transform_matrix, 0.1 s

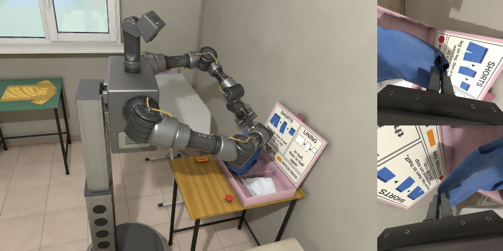R 742 65 241, 49 66 -56, -71 -7 -70, 7. L 725 142 253, 70 6 -71, 71 6 70, 6. Base. Camera 4 -1035 1049, 23 82 -53, 97 -22 9
right matrix: 0.501 -0.712 0.492 0.742 -0.745 -0.066 0.663 0.065 -0.439 -0.700 -0.564 0.241; gripper: 0.007
left matrix: -0.085 0.710 0.699 0.725 0.996 0.060 0.060 0.142 0.000 0.701 -0.713 0.253; gripper: 0.006
base: 0.000 0.000 0.000

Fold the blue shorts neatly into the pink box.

right matrix: 0.509 -0.688 0.517 0.762 -0.747 -0.055 0.663 0.067 -0.428 -0.724 -0.542 0.242; gripper: 0.005
left matrix: -0.085 0.686 0.723 0.745 0.996 0.055 0.065 0.145 0.004 0.725 -0.688 0.254; gripper: 0.004
